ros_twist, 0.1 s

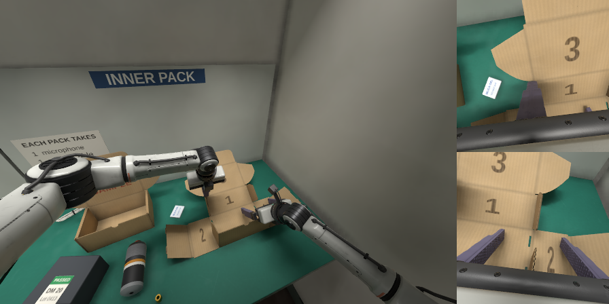R 622 -58 20, 64 35 -68, 49 -87 1, 128. L 604 169 88, 31 16 -93, 46 -89 0, 0. Base. Camera 157 12 590, 84 11 -53, 13 -99 0

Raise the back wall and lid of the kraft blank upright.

right_twist: {linear: {x: 0.000, y: 0.000, z: 0.000}, angular: {x: 0.00, y: 0.00, z: 0.00}}
right_gripper: {position: 0.128}
left_twist: {linear: {x: -0.096, y: -0.053, z: 0.034}, angular: {x: 0.00, y: 0.00, z: 0.00}}
left_gripper: {position: 0.000}
cmd_vel: {linear: {x: 0.000, y: 0.000}, angular: {z: 0.00}}
